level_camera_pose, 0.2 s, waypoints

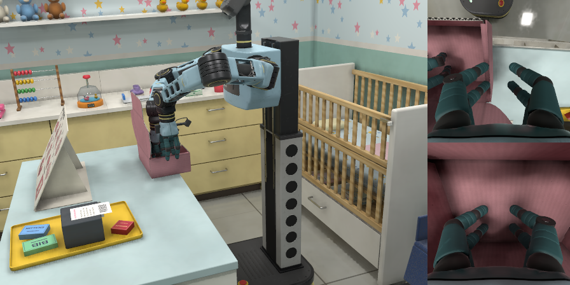R -262 644 1708, -1 100 0, 36 0 -93, 34, tips 19 -25 131, 19 26 131, -19 26 131, -19 -27 131. L -196 567 1548, 0 100 1, 36 1 -93, 32, tips 19 24 131, 19 -24 131, -19 -24 130, -19 24 131. Base. Camera 1481, -2 32 95, 100 5 0
R435661677499600500536500407034t500500500i500500500m500500500r500500500 L451642637500600501536501407032t500500500i500500500m500500500r500500500 B500500500

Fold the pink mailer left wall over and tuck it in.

R435663677500600499536499407039t500496501i500501500r500502500 L451644637500600500536500407032i500499500m500499500
